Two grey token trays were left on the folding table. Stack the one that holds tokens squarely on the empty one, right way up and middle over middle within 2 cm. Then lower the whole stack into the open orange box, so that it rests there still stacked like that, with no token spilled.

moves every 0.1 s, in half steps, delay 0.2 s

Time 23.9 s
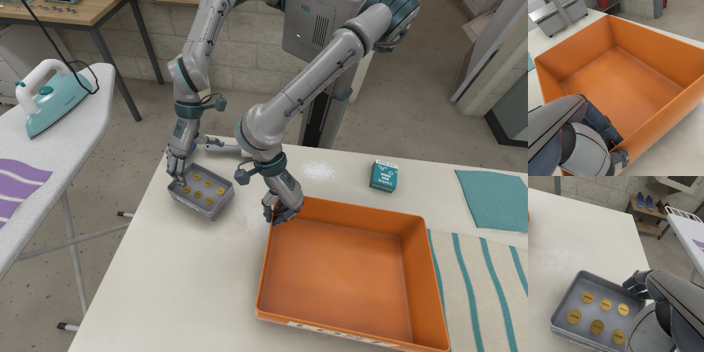C555 R466630350533594503438524425093t515474615i521618610m504620613r488620610l471615588e483564452 L509631311469594485410476536000t516459622i520445621m504447623r488449620l473448607e562552382

R499484520502522470500 L500500512500502500500
R497482518500524472500 L500498526500506500500
R496482514500522472500 L502498541500508500500
R494480513500522472500 L503498549500510502500
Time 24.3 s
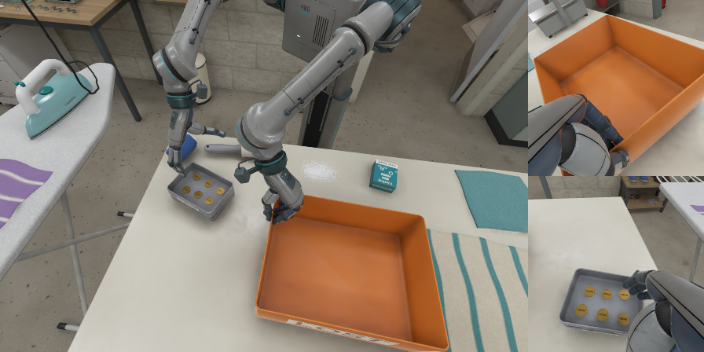C555 R467626355556583495433541438093t515474615i521618610m504620613r488620610l471615588e477560457 L509631314469594485410476538000t516459622i520445621m504447623r488449620l473448607e564550383

R492482511498524473500 L504498557500512502500
R491480509498524473500 L505500559500514500500
R489476506498524473500 L505500563502514500500
R485476504498524475500 L505498563502514500500e519468521
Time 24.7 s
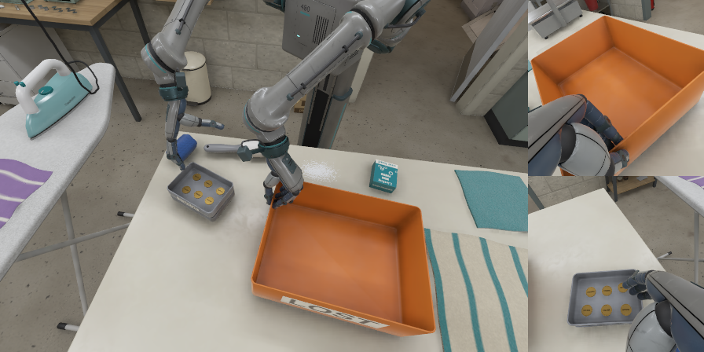C555 R466621357570570483433555450093t515474615i521618610m504620613r488620610l471615588e472559461 L510631326467594488415476546000t516459622i520445621m504447623r488450619l473448607e569542386

R483476504498526475500 L507498562500514500500
R481476503498526475500 L507498560500514500500
R478474501498526475500 L506500555502512500500
R476474498497526477500 L505500549502512500500
